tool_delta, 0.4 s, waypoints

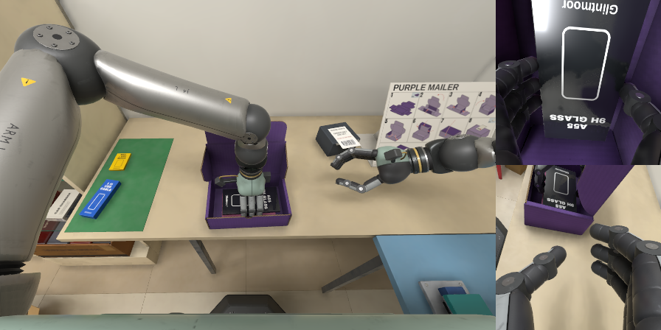R 250 423 325, -83 53 19, -7 -43 90, 26, tips 0 -22 145, 23 21 147, 0 21 147, -23 21 147. L 7 550 317, 0 100 1, -6 -1 100, 84, tips 0 54 145, 23 -48 146, 0 -48 147, -23 -48 147. Base. Head 0 50. Camera 593, 0 77 64, 100 0 0

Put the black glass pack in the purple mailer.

R500500501500500499501t500500500i500501500m500499499r500500500 L499500512500500500486t500499500i500500500m500500500r500501500 B500500500
